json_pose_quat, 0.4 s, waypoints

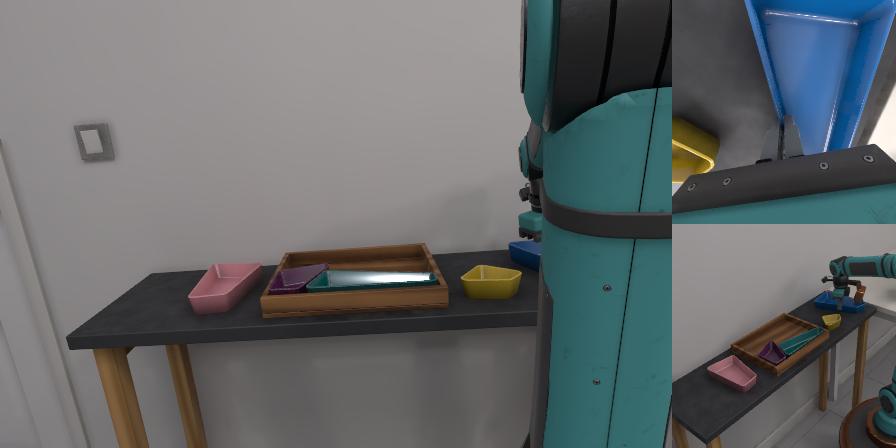R 491 -187 30, 5 -12 -99, 31 -94 13, 4. Camera -272 198 348, 97 5 -25, 3 -100 -9
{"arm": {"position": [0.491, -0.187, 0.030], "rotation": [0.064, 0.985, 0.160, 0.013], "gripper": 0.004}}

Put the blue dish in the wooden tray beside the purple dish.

{"arm": {"position": [0.492, -0.180, 0.094], "rotation": [0.063, 0.983, 0.172, 0.011], "gripper": 0.000}}
